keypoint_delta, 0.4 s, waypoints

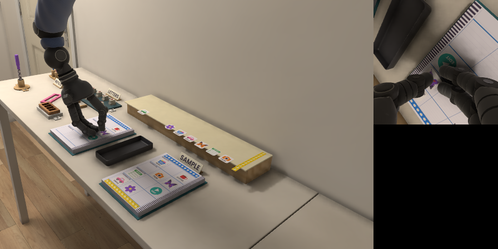R -282 540 1033, 44 90 -6, -89 44 11, 7, tips 0 -15 177, 15 14 178, -15 14 178. Camera 530, 2 44 90, 100 -5 0

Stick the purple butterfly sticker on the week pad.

R533495501440527502444512500i500500500m500500500
